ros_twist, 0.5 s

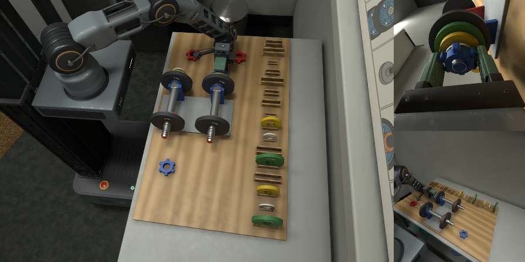R 508 112 95, -3 -100 0, 0 0 -100, 57. Base. Camera 575 -585 1006, -12 45 -89, 99 12 -7

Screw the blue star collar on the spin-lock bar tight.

twist: {linear: {x: 0.000, y: 0.000, z: 0.000}, angular: {x: -0.01, y: -0.01, z: 0.00}}
gripper: {position: 0.072}
cmd_vel: {linear: {x: 0.000, y: 0.000}, angular: {z: 0.000}}
